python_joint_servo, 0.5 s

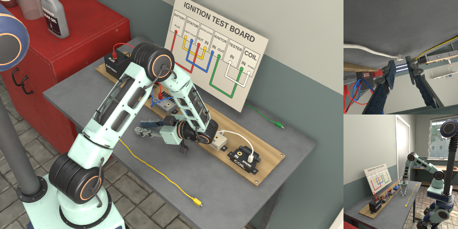R joints -18 52 -20 111 68 85 11, 356 234 29, -41 79 -45, -88 -47 -1, 28. Torso joints 343. Base. Camera -77 -603 1123, 38 56 -74, 83 -55 0
arm.servo_j([-0.322, 0.909, -0.352, 1.946, 1.181, 1.482, 0.184])
arm.gripper.move(0.028)
torso.move(0.343)
base.move(0.000, 0.000, 0.000)

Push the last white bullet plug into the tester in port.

arm.servo_j([-0.322, 0.921, -0.347, 1.941, 1.184, 1.476, 0.179])
arm.gripper.move(0.000)
